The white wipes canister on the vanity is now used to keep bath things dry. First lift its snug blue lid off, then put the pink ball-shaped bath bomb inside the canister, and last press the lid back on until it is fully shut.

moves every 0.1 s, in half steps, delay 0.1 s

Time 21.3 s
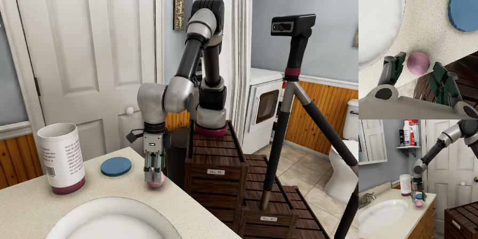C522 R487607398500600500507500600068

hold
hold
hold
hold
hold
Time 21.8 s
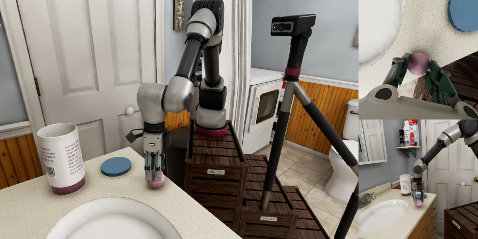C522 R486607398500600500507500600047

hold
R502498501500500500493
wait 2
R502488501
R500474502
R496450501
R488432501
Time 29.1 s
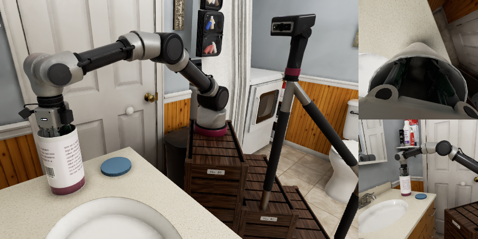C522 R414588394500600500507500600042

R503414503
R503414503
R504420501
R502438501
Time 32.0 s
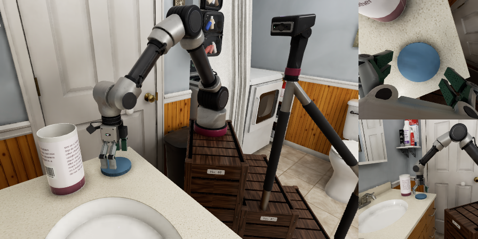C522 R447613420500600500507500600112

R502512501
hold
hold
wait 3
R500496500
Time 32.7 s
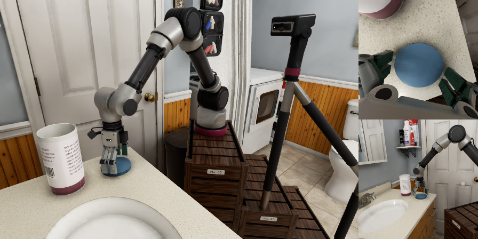C522 R447617420500600500507500600112

hold
R500498502
hold
hold
hold
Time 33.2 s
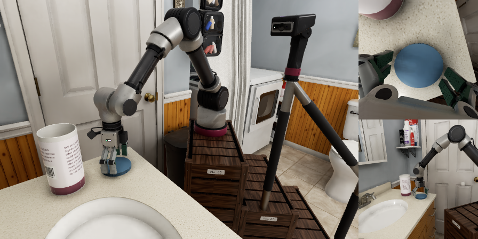C522 R447617420500600500507500600112

R502498501
R501500504
R501504504
R501506504
R502506501
R502506501
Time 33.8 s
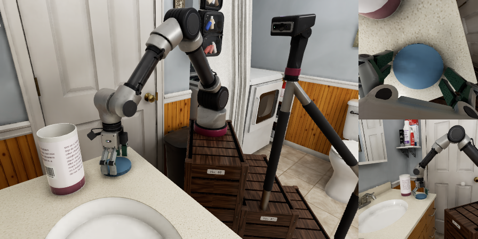C522 R447618420500600500507500600112

R502506501
R502506501
R502506500
R502506500
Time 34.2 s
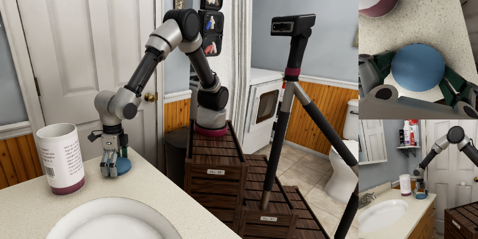C522 R447620420500600500507500600112

hold
hold
R501498504500500500460
R500498502500500500460
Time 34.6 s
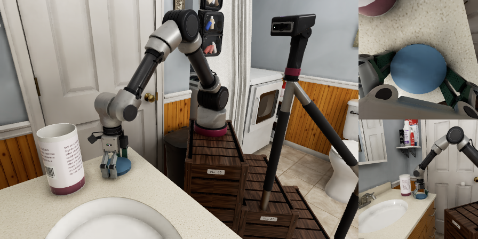C522 R447621420500600500507500600112

R502498501500500500460
R502496501
R502496501500500500490
R502496501500500500490
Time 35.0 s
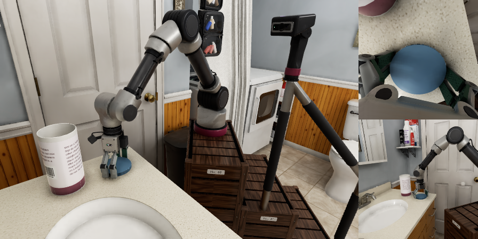C522 R447621420500600500507500600110

R502496501500500500490
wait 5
R502484501
R502466501
R500436502
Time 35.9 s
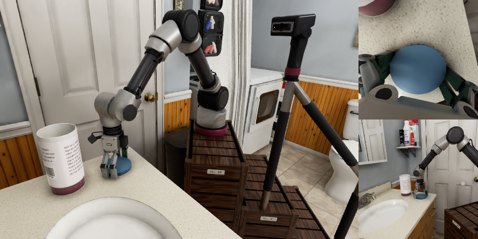C522 R447621420500600500507500600110

R500412502
R502394501
R502386501
R503382503
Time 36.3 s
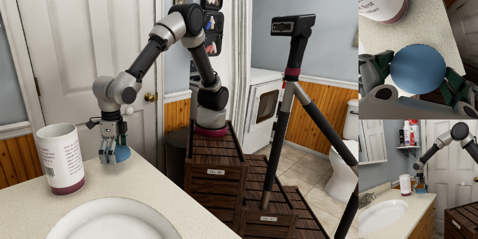C522 R447605420500600499507501600110

R502380501
R500382500
R492384494
R472398478
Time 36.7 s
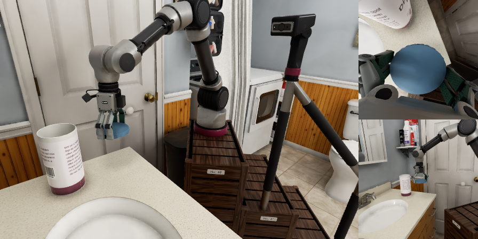C522 R447581420500600499507501600110

R451416458
R431448443
R418474431
R410494427
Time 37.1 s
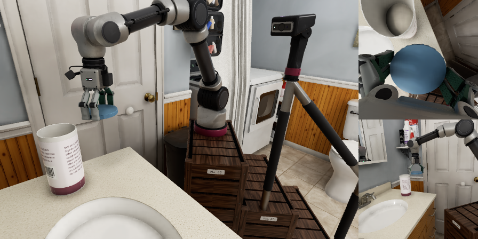C522 R438564413501600500507500600110

R412500426
R420510433
R431518445499500502500
R457528465
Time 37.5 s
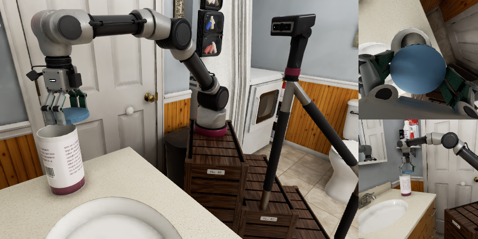C522 R420563398501600500507500600110

R480528486
R498518499
R500506502
hold
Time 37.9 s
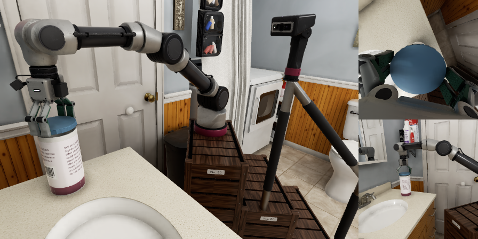C522 R414569393500600500507500600110

hold
R504502501
R504510501
R504512501
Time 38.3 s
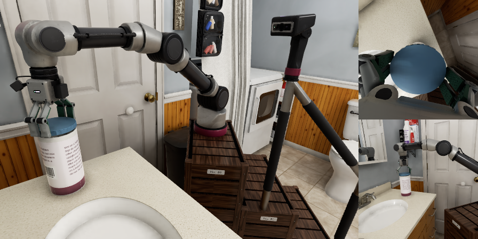C522 R414569393500600500507500600110

R502512501
R502510501
R502510501
hold
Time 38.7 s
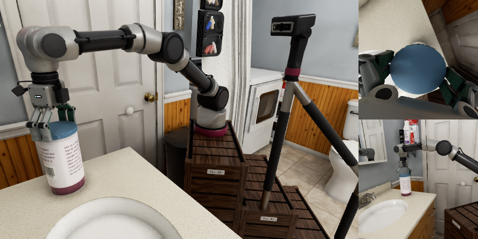C522 R414573393500600500507500600110

R502500501
hold
hold
R502496501
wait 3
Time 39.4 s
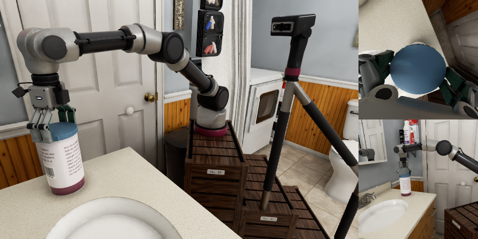C522 R414573393500600500507500600110

R502496501500500500510
hold
R502494501
R502488501
R503480503
R503466503
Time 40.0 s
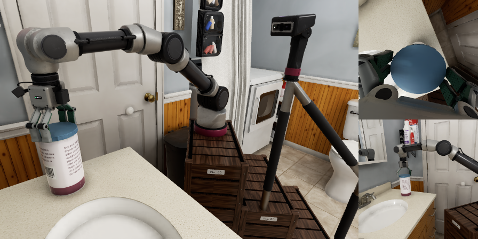C522 R414573393500600500507500600112

R503460503
R502464501
R502478501
R502488501
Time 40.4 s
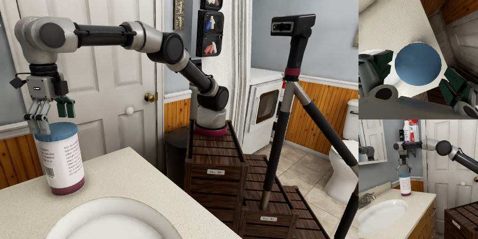C522 R414566393500600500507500600112

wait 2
R503496503500500500460
R503496503500500500460
R503496503500500500460
hold
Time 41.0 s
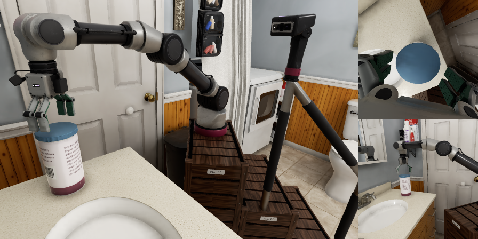C522 R414565393500600500507500600112

hold
R502496501500500500460
R502496501500500500473
hold
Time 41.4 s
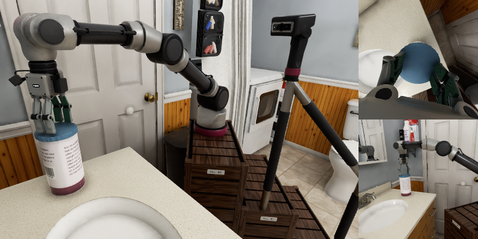C522 R414565393500600500507500600065

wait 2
R502498501
R502504501
R502510501
R502512501
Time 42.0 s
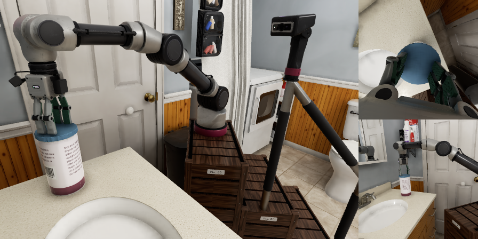C522 R414566393500600500507500600062

R502514501
R502522501
R500528502500500500497
R500532502
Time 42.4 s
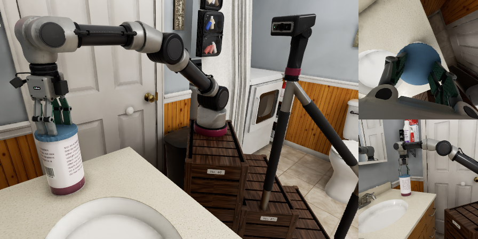C522 R414567393500600500507500600064

R502534500
hold
hold
hold
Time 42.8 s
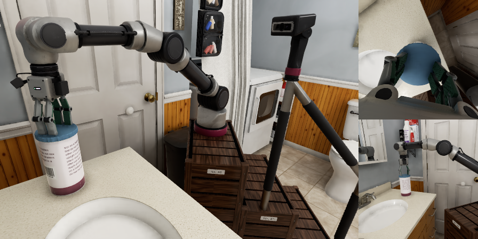C522 R414567393500600499507501600065

R502534500502500500505
hold
hold
R502524500
R502510500502500500540
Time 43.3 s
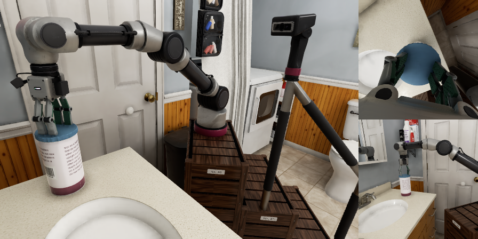C522 R414567393500600499507501600065

R502488500502500500540
R505460503500500502535
R519434518
R535432533
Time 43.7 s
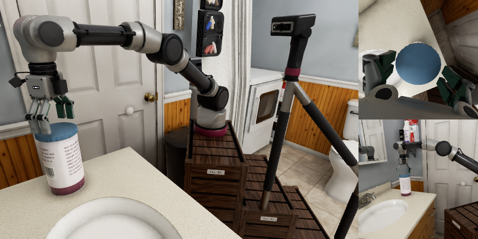C522 R414565393500600500507500600106

R548430546
R553430551
R553434549
R548444544
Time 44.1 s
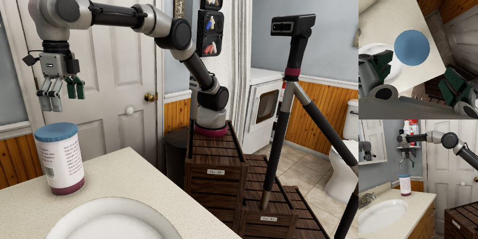C522 R422552401499600499507501600112

R534458531
R522472522
R511488510
R505494505
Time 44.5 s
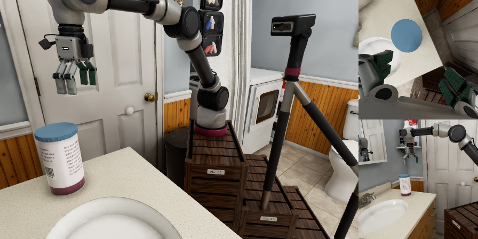C522 R429543407499600499507501600112

R502496501
hold
hold
hold
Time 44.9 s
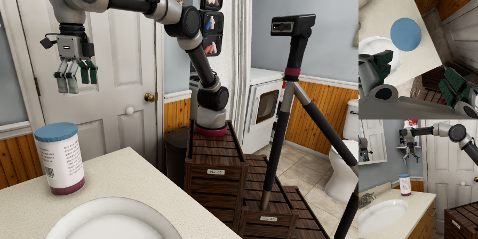C522 R430543408500600500507500600112

hold
hold
hold
hold
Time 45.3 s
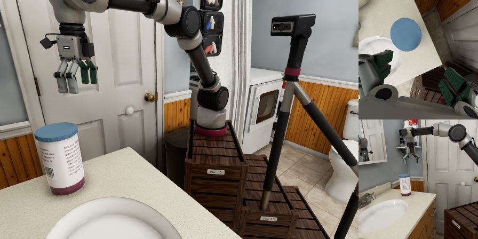C522 R430543408500600500507500600112

done
